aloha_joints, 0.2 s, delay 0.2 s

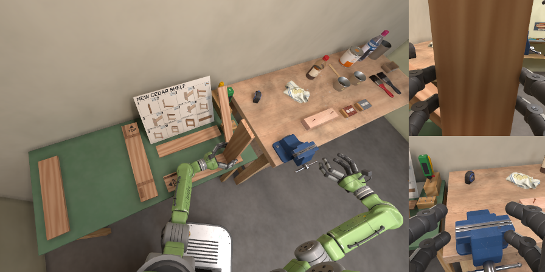R joints 56 -25 92 41 100 -104 54, 522 -441 307, 87 35 -34, 38 -93 0, 64, tips 18 -40 146, 18 40 147, -18 40 146, -18 -40 147. L joints 0 -14 45 44 120 -72 3, 569 -23 121, 50 -87 2, -87 -50 0, 82, tips 18 50 146, 18 -48 146, -18 -48 146, -18 50 146. Torso joints 750. Base. Camera 203 185 1035, 44 -6 -90, 9 -99 11
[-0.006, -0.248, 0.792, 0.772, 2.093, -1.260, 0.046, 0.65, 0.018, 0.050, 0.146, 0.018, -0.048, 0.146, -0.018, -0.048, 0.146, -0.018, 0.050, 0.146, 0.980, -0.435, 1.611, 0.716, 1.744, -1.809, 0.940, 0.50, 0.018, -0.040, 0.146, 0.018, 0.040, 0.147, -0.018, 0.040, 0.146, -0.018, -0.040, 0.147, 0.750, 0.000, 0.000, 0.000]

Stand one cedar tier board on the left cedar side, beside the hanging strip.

[-0.011, -0.257, 0.809, 0.777, 2.062, -1.246, 0.069, 0.53, 0.018, 0.020, 0.142, 0.018, -0.004, 0.136, -0.018, -0.003, 0.137, -0.018, 0.004, 0.136, 0.980, -0.435, 1.611, 0.716, 1.743, -1.809, 0.940, 0.50, 0.018, -0.040, 0.146, 0.018, 0.039, 0.147, -0.018, 0.040, 0.146, -0.018, -0.041, 0.147, 0.750, 0.000, 0.000, 0.000]
